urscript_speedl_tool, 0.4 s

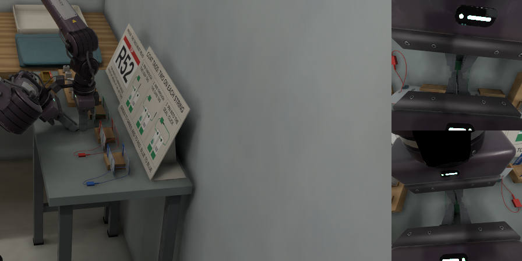R -258 1034 1753, 67 71 21, 30 0 -95, 13. L -227 1037 1762, 1 100 0, -31 0 95, 3. Base. Camera 1050, 6 50 87, 99 -12 0

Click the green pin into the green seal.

speedl(in_tool([0.000, 0.000, 0.000, 0.00, 0.00, 0.00]), a=5) # right
rq_move(255) # right
speedl(in_tool([0.014, 0.000, -0.001, 0.00, 0.00, 0.01]), a=5) # left
rq_move(244) # left
set_base([0.000, 0.000, 0.000])
